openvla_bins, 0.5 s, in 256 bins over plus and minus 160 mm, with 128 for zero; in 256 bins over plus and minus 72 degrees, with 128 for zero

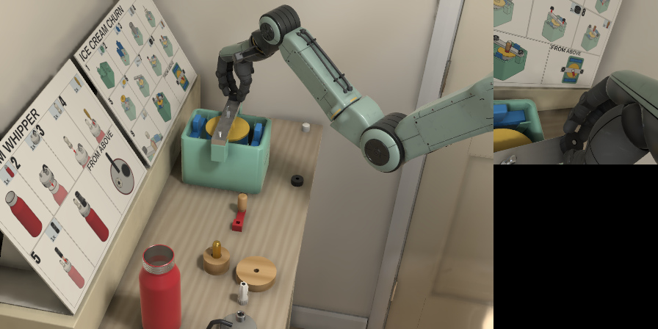R -29 -176 1680, -6 78 62, -57 -54 62, 18, tips 15 37 147, 31 73 149, 7 75 149, -14 52 68. Camera 1068, 4 -80 -60

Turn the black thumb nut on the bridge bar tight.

128 127 129 126 167 158 1 131 129 128 127 126 127 128 129 129 128 128 128
